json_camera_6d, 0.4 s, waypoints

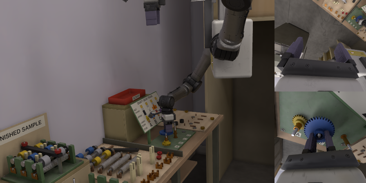R 186 228 1899, 7 97 23, -17 -22 96, 28. L 61 -266 1196, 7 97 24, 17 -24 95, 94. Base. Camera 756, -7 -97 -23
{"right": {"position": [0.186, 0.228, 1.899], "rotation": [-0.983, 0.108, -0.151, -0.172, -0.219, 0.960], "gripper": 0.028}, "left": {"position": [0.061, -0.266, 1.196], "rotation": [-0.982, 0.025, 0.185, 0.173, -0.244, 0.954], "gripper": 0.094}, "base": [0.000, 0.000, 0.000]}

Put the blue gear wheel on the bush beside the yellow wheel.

{"right": {"position": [0.188, 0.257, 1.906], "rotation": [-0.983, 0.106, -0.152, -0.172, -0.220, 0.960], "gripper": 0.000}, "left": {"position": [0.061, -0.266, 1.196], "rotation": [-0.983, 0.025, 0.184, 0.173, -0.244, 0.954], "gripper": 0.094}, "base": [0.000, 0.000, 0.000]}
